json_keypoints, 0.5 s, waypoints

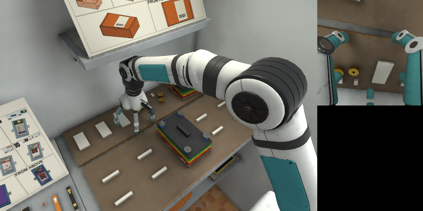R 680 72 52, 11 3 -99, 68 72 9, 131, tips 0 -73 147, 70 -22 147, 43 59 147, -43 59 147, -69 -22 147. Base. Camera 186 309 648, 57 -42 -70, -60 -80 -1
{"arm": {"points": [667.4, 69.0, 171.2, 628.8, 17.7, 44.9, 731.7, 126.8, 59.0], "thumb": [0.0, -73.5, 146.8], "index": [69.6, -22.4, 146.7], "middle": [42.9, 59.1, 146.7], "ring": [-43.0, 59.5, 146.9], "little": [-69.2, -22.4, 146.6]}, "base": [0.0, 0.0, 0.000]}

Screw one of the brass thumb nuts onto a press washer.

{"arm": {"points": [668.8, 47.5, 171.6, 651.0, 1.2, 47.8, 716.2, 97.1, 57.3], "thumb": [0.0, -60.4, 146.8], "index": [49.2, -15.7, 146.7], "middle": [30.1, 42.1, 146.8], "ring": [-31.1, 42.5, 146.9], "little": [-48.4, -15.8, 146.6]}}
